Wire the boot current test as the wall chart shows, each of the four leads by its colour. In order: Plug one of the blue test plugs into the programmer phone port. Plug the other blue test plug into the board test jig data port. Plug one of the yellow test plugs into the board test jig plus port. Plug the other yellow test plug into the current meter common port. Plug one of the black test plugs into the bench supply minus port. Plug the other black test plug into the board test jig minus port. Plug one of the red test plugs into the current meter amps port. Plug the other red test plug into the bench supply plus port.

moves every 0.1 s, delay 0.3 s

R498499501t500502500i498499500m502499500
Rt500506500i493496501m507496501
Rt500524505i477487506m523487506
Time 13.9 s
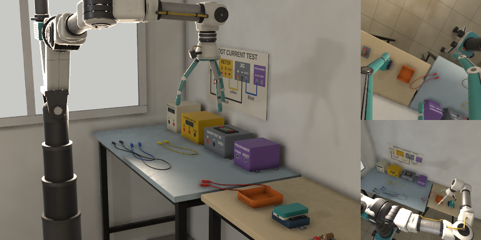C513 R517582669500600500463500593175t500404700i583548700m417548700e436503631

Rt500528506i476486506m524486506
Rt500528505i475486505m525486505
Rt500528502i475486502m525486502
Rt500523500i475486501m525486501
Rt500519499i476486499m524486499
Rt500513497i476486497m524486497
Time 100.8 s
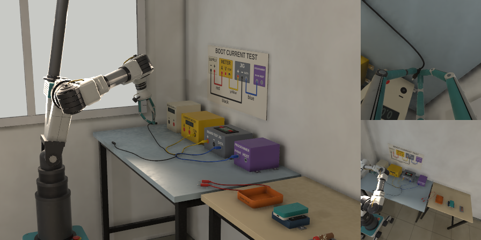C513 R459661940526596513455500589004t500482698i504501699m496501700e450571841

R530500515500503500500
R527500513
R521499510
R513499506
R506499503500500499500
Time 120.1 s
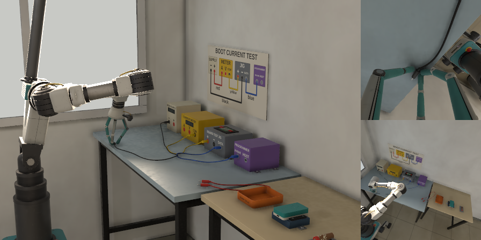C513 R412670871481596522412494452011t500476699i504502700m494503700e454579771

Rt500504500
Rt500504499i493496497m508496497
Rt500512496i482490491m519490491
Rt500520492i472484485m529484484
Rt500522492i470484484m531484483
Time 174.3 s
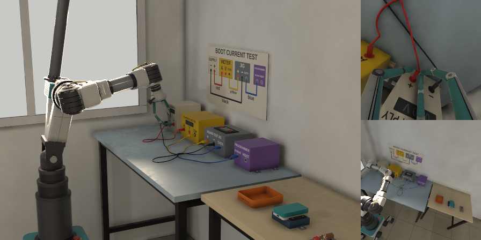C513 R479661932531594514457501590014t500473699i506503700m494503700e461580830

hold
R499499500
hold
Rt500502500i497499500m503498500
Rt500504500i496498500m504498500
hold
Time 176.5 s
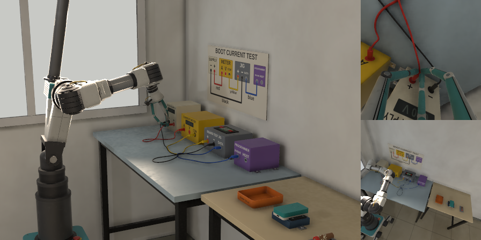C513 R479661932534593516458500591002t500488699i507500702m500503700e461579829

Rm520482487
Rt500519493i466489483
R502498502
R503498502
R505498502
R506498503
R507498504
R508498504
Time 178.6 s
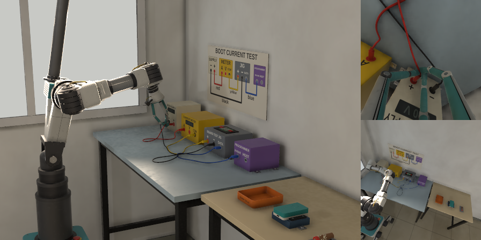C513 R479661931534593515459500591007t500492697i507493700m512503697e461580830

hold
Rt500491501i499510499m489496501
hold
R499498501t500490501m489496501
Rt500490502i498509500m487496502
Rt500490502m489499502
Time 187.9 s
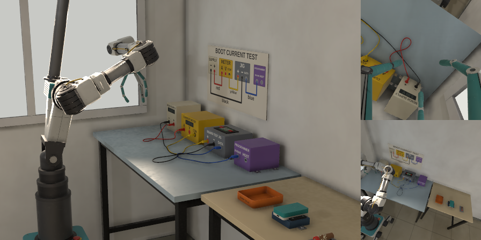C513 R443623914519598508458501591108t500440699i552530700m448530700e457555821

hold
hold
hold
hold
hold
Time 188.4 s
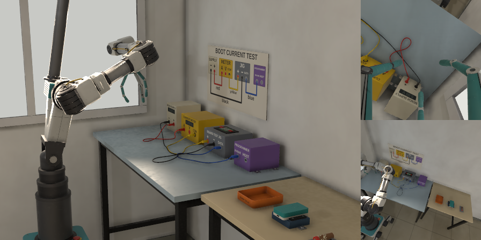C513 R443623914519598508458501591108t500440699i552530700m448530700e457555821

done
